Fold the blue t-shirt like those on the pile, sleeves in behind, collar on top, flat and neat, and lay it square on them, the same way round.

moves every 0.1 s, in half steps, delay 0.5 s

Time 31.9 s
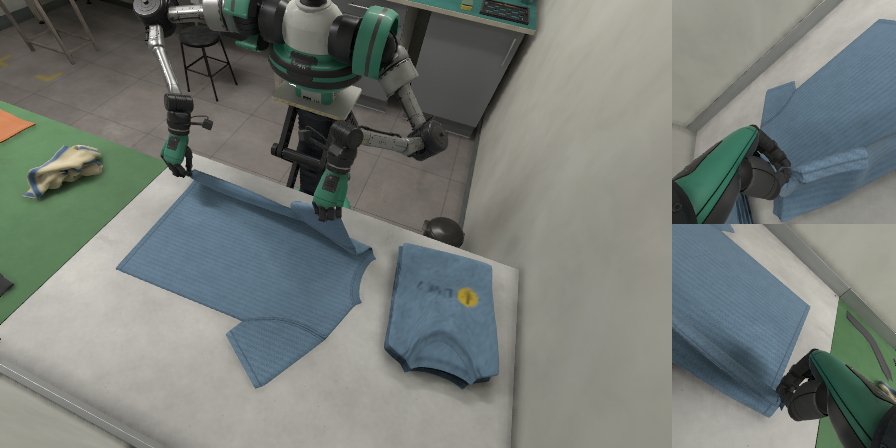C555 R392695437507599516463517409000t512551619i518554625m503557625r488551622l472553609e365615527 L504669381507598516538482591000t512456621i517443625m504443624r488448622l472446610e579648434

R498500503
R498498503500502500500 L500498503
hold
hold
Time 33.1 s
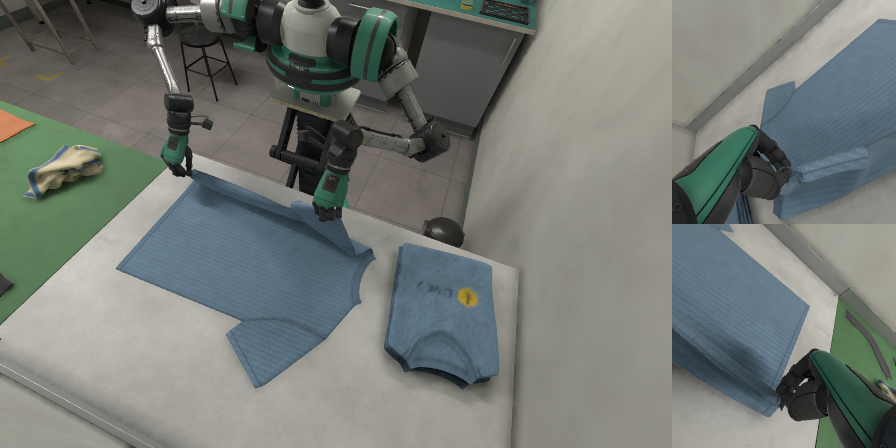C555 R392695437507598516462517409000t512551619i518554625m503557625r488551622l472553609e364615526 L504669381507598516538482591000t512456621i517443625m504443624r488448622l472446610e579648433

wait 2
R500500497 L498502493
R498500496503498500500 L495506486503498500500
R498502493506498499500 L492510481
R498502493507498498500 L491510478504500498500
R498504493505500496500 L490512477504500498500
R496504492504500498500 L491514476504500498500
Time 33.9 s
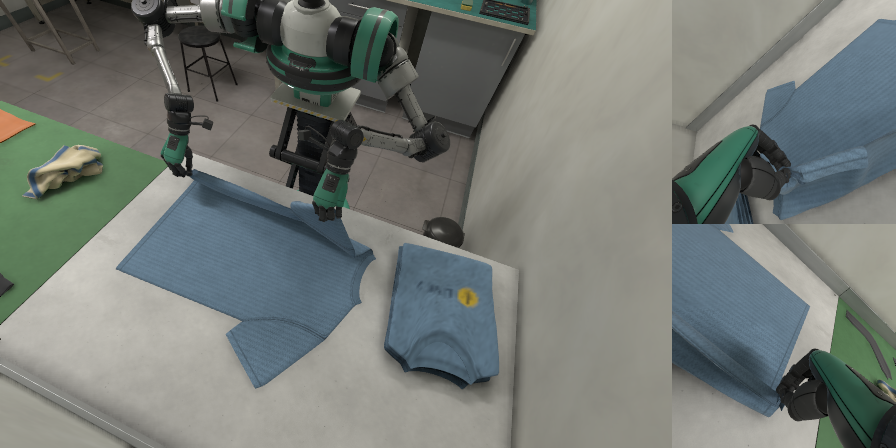C555 R392695437507598516462517409000t512551619i518554625m503557625r488551622l472553609e364615526 L504669381507598516538482591000t512456621i517443625m504443624r488448622l472446610e579648433

R496504492506500499500 L489518474506500499500
R496504492507500498500 L490520473506500499500
R497504490508500496500 L489520472504500498500
R497506490507500498500 L489522472505500496500
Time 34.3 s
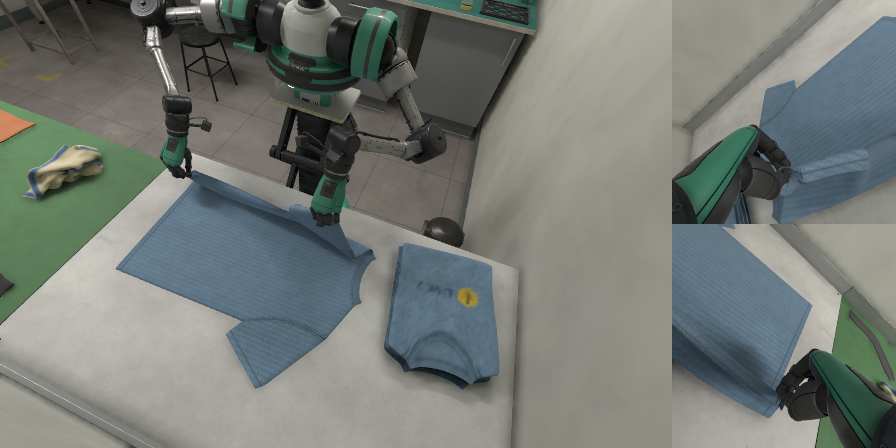C555 R391695436508598520463521410000t512551619i518554625m503557625r488551622l472553609e364616524 L502671377508598519537479591000t512456621i517443625m504443624r488448622l472446610e575649431

R497506490507500498500 L488526473507500498500
R496506492507500498500 L489528474507500498500
R496506492507500498500 L489528474504500498500
R496508492508500496500 L491530476504500498500
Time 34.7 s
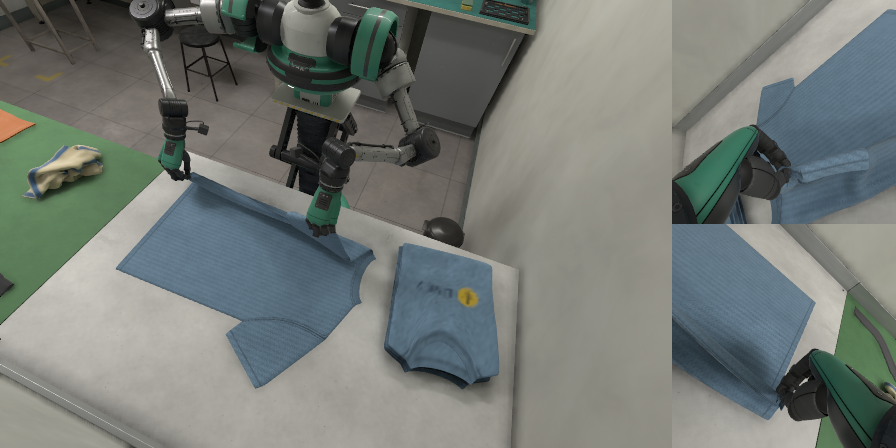C555 R390697434510596525463527411000t512551619i518554625m503557625r488551622l472553609e364616520 L500675371509597523537475590000t512456621i517443625m504443624r488448622l472446610e570650428

R496508492508500496500 L491532478507500498500
R498508493507500498500 L491534478507500498500
R498508493507500498500 L490534480504500498500
R498510493508500496500 L492534481504500498500
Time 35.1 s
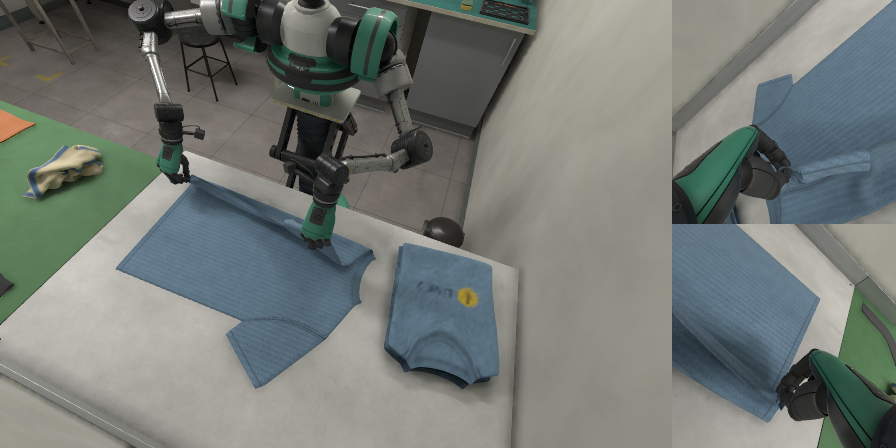C555 R390698432512595530464532412000t512551619i518554625m503557625r488551622l472553609e365617516 L497681365511595528536470588000t512456621i517443625m504443624r488448622l472446610e564650425

R496510495507500498500 L495534484505500496500
R499508494507500498500 L494534485507500498500
R496508495507500498500 L494534488506500499500
R496508495507500498500 L494532491504500498500
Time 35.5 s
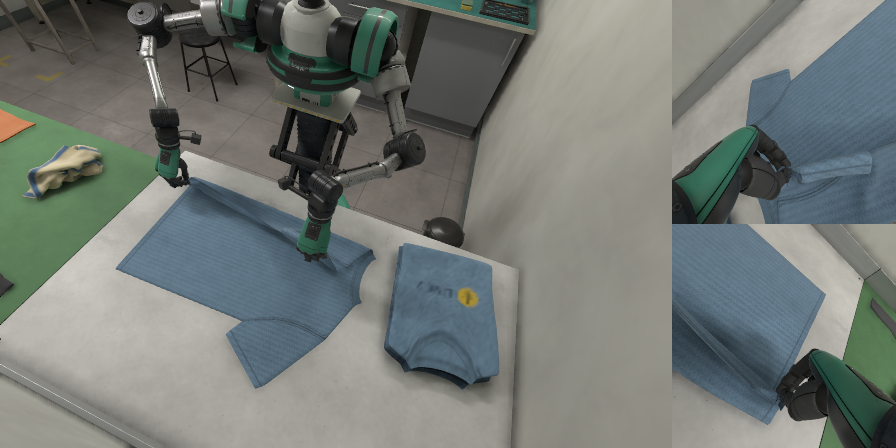C555 R389700431514593535465538414000t512551619i518554625m503557625r488551622l472553609e365618512 L495688361513594533536465587000t512456621i517443625m504443624r488448622l472446610e558651423

R498508496507500498500 L496530492504500498500m500508497
R500508497507500498500 L498530493504500498500
R500508497506500499500 L499528494504500498500
R498506499506500499500 L498526496t507473486r500501500
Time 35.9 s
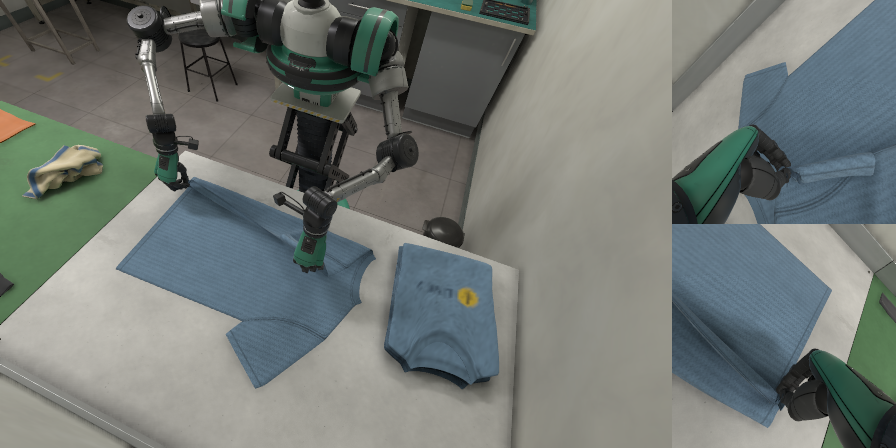C555 R389702430516591539466542416000t512551619i518554625m503557625r488551622l472553609e366619509 L494695358515592537535460585000t512456621i517443625m504443624r488448622l472446610e553651422

R498506499504500498500 L498522496503500500500i503520491
R500504497504500498500 L500520497504500498500l500501500
L498510499i503521491
R500500500
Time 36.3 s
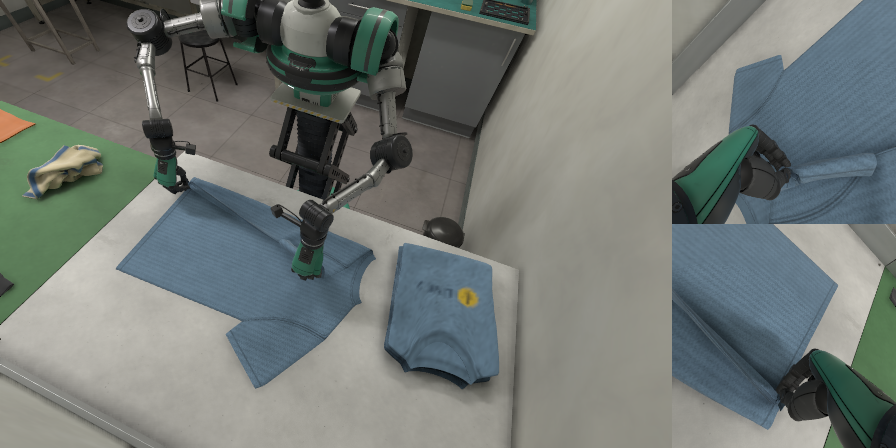C555 R389704429518588544467547419000t512551619i518554625m503557625r488551622l472553609e367620506 L494702356516590540534456583000t512456621i517443625m503444624r488448622l472446610e549651421

hold
hold
hold
hold
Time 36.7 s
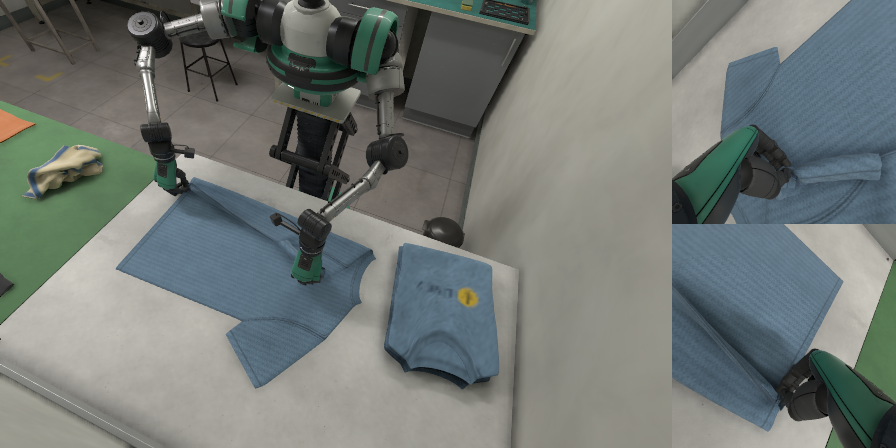C555 R388705429519586547467550420000t512551619i518554625m503557625r488551622l472553609e367621504 L493706356517589542534454582000t512455622i517443625m503444625r488449622l472447610e546651421

L502494501
R498500499 L502488504
R498500499501500498500 L502484507
R500500497 L504482508503500500500
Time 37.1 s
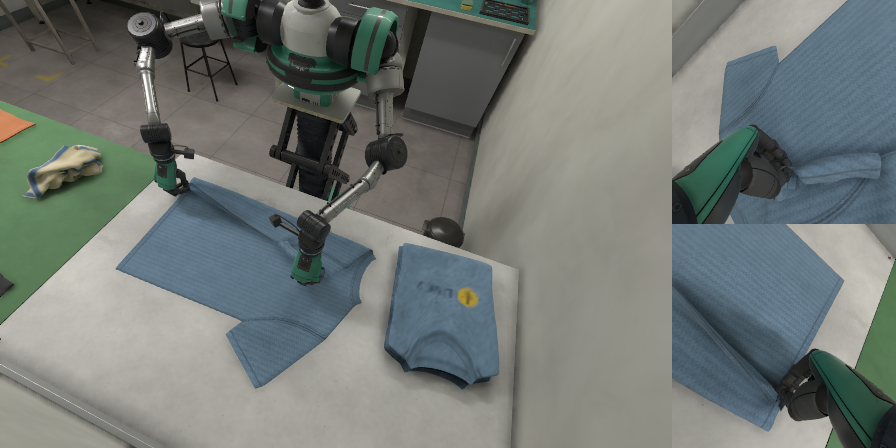C555 R388705429519587546467550420000t512551619i518554625m503557625r488551622l472553609e367620504 L493706356517589542534455582000t513455622i518443626m503444625r488449622l472447610e547651421

R500500497503500500500 L503482510
R500500497 L504480511
R500500497503500500500 L508484516501500498500
R500500497 L508488519503500500500
R501500496503500500500 L508496523504500498500
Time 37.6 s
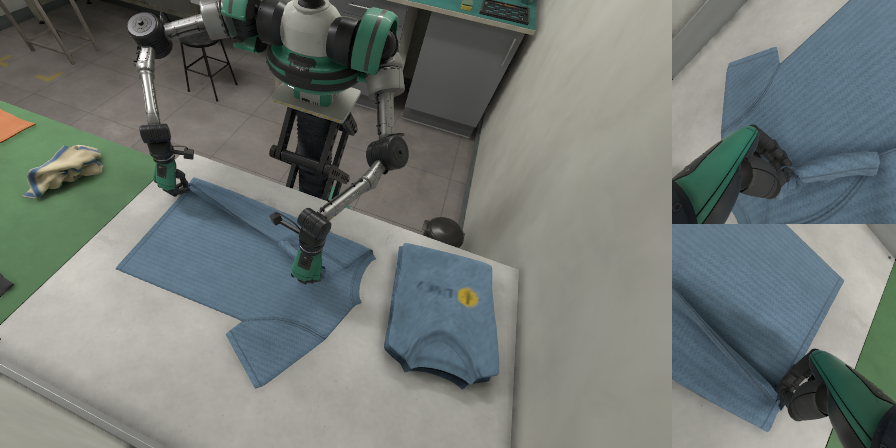C555 R388705428520586547468551420000t512551619i518554625m503557625r488551622l472553609e367621504 L494703357517589543534454582000t513455622i518443626m503444625r488449622l472447610e548651421

R500500497 L509502522
R498500496504500498500 L508510519503500500500
L506514515
R500500497 L504516511503500500500
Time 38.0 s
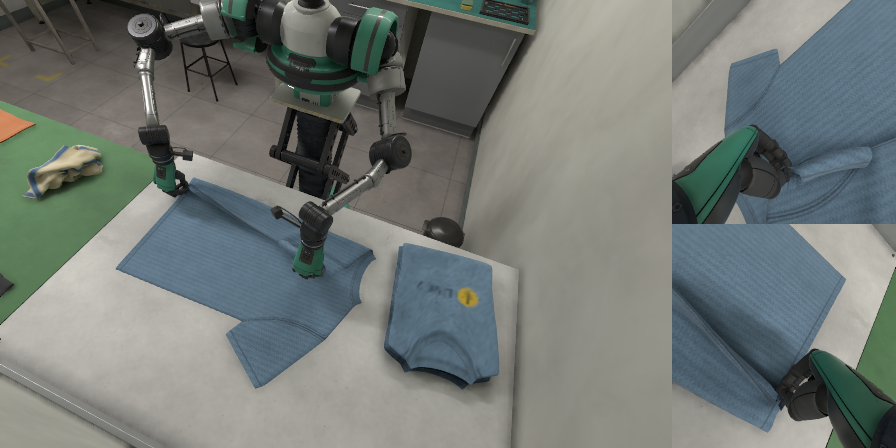C555 R388705428520585549468552421000t512551619i518554625m503557625r488551622l472553609e368621502 L495700360518588543534453582000t513455622i518443626m503444625r488449622l472447610e551651422

R500500497501502498500 L504518508
L501516506
L500514503
R500500500
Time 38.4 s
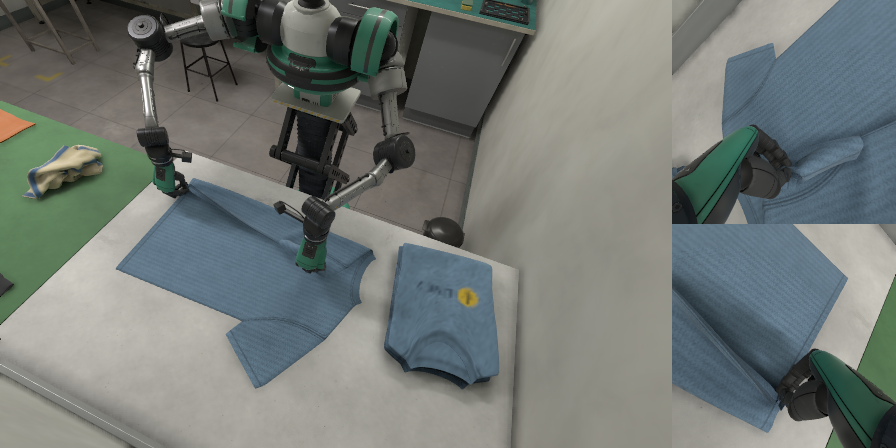C555 R388705427520584550468554422000t512551619i518554625m503557625r488551622l472553609e368621500 L497701364518587545533452581000t513455622i518443626m503444625r488449622l472447610e554653424

hold
hold
hold
R500496500 L502488501
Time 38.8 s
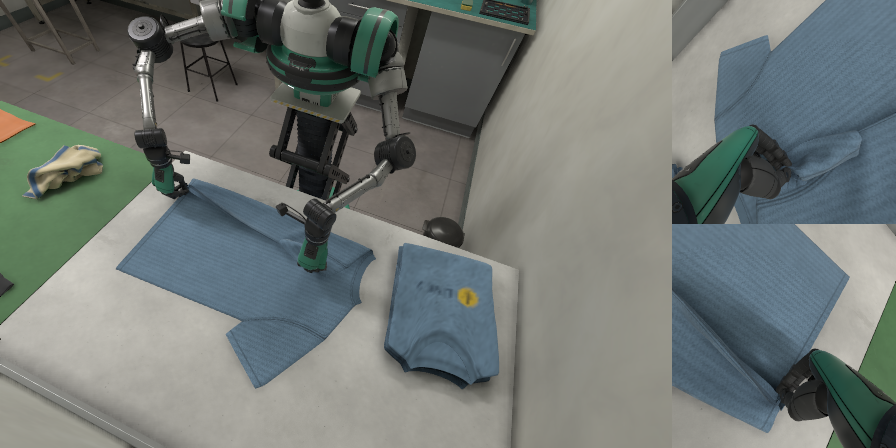C555 R388705427522583551468555423000t512551619i518554625m503557625r488551622l472553609e369621500 L497705365518587546533451580000t513455622i518443626m503444625r488449622l472447610e554654425

R502494501499498502500 L502474501
R500490503496498502500 L502466501
R502490504496500502500 L502462504
R502488504496500502500 L504460505498500499500
R504488505496500502500 L504458505
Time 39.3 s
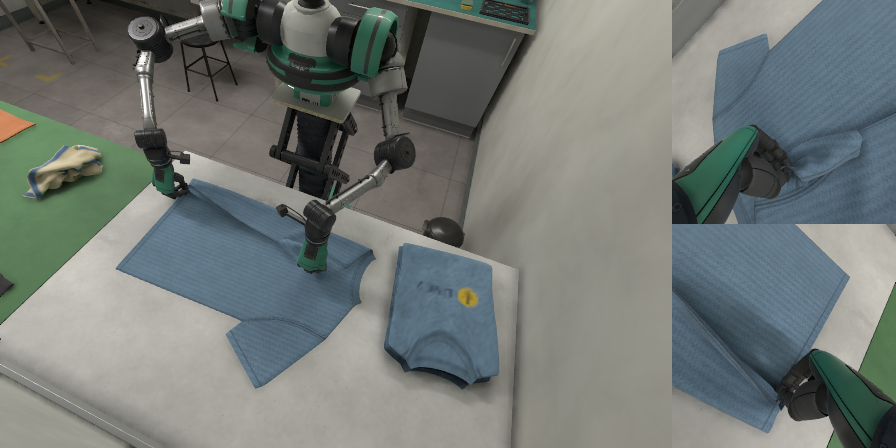C555 R388705427522583551468555423000t512551619i518554625m503557625r488551622l472553609e369621500 L497705365519587546533451580000t513455622i518443626m503444625r488449622l472447610e554654425

R501488506495500504500 L504458505
R502488507493500502500 L504458508499500502500
R504488508494500501500 L507458510
R504488508496500502500 L509458512497500500500
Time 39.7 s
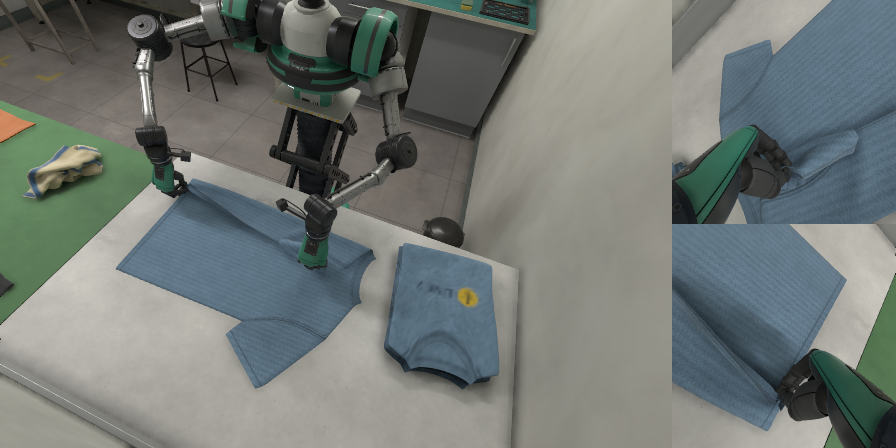C555 R388703427520585549468553422000t512551619i518554625m503557625r488551622l472553609e368620502 L498698366518587545533451581000t513455622i518443626m503444625r488449622l472447610e556652424

R504488508495500504500 L508456516497500500500e520488497
R504488511493500502500 L510456520m501508496
R503488512494500501500 L514456528497500500500
R506488512494500501500 L516458535496500502500
